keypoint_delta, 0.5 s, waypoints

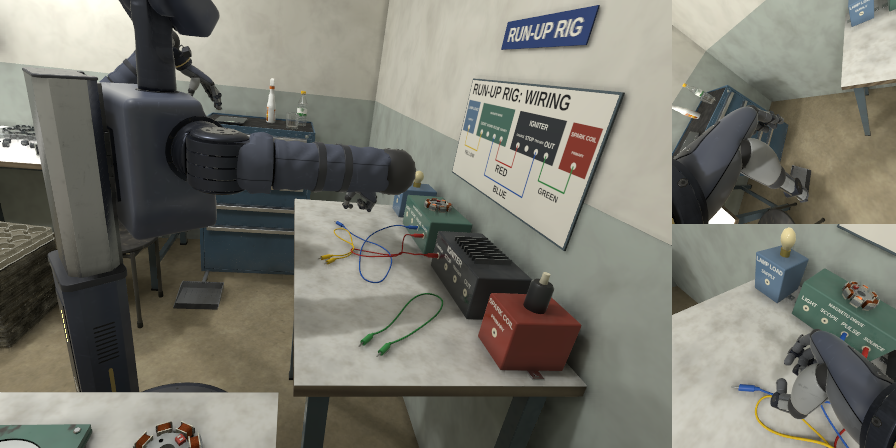R 106 419 1155, -20 93 30, 91 6 40, 12, tips 17 28 106, 17 65 107, 7 44 74, -10 40 66, -21 39 59. L -446 176 1383, 0 100 0, -74 0 -67, 96, tips 15 12 123, 21 -106 124, 4 -106 125, -13 -107 122, -28 -104 102. Base. Camera 494, 4 38 92, 99 -11 0

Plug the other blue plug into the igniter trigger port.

R488514511492501481489498503t500499501i500500500m500500499l500500500 L500500500 B500500500
